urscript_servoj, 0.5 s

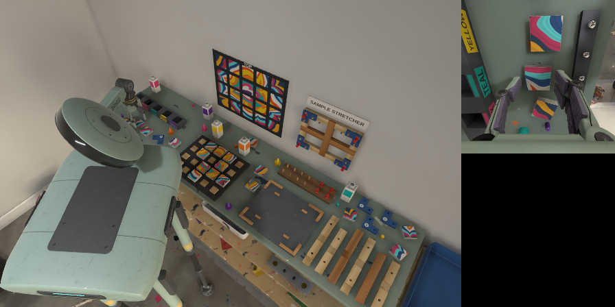R joints -63 100 88 77 81 95 113, 775 242 39, 0 0 -100, -79 61 0, 62. Torso joints 607. Base. Camera -377 -422 1162, 63 8 -77, 7 -100 -4
servoj([-1.0939, 1.7463, 1.5301, 1.3375, 1.4059, 1.6522, 1.9790])
rq_move(123)
set_torso([0.607])
set_base([0.000, 0.000, 0.0000])

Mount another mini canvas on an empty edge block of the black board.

servoj([-1.0959, 1.7274, 1.5448, 1.3487, 1.4203, 1.6325, 1.9735])
rq_move(165)
set_base([0.000, 0.000, -0.0001])
